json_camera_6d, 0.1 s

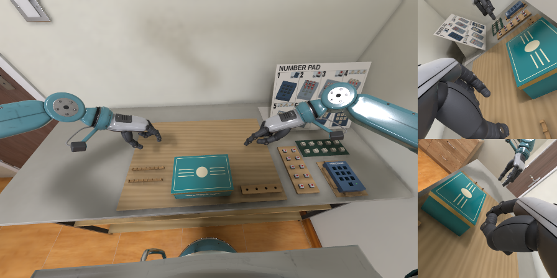R 187 12 500, -20 61 77, -98 -13 -15, 0, tips 33 78 94, 29 110 121, 5 40 64. L -205 12 500, 15 58 80, -92 37 -9, 32, tips 15 -14 124, 15 -79 125, 7 -43 74. Base. Camera 1350, 0 -62 -78
{"right": {"position": [0.187, 0.012, 0.500], "rotation": [-0.014, 0.783, -0.622, -0.980, -0.134, -0.147], "gripper": 0.000, "thumb": [0.033, 0.078, 0.094], "index": [0.029, 0.110, 0.121], "middle": [0.005, 0.040, 0.064]}, "left": {"position": [-0.205, 0.012, 0.500], "rotation": [0.351, 0.729, -0.588, -0.924, 0.371, -0.092], "gripper": 0.032, "thumb": [0.015, -0.014, 0.124], "index": [0.015, -0.079, 0.125], "middle": [0.007, -0.043, 0.074]}, "base": [0.000, 0.000, 0.000]}

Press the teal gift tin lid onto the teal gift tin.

{"right": {"position": [0.187, 0.012, 0.500], "rotation": [-0.014, 0.782, -0.623, -0.980, -0.134, -0.147], "gripper": 0.000, "thumb": [0.033, 0.078, 0.094], "index": [0.029, 0.110, 0.121], "middle": [0.005, 0.040, 0.064]}, "left": {"position": [-0.230, 0.025, 0.491], "rotation": [0.209, 0.762, -0.612, -0.961, 0.277, 0.017], "gripper": 0.032, "thumb": [0.015, -0.014, 0.124], "index": [0.015, -0.080, 0.125], "middle": [0.007, -0.043, 0.074]}, "base": [0.000, 0.000, 0.000]}
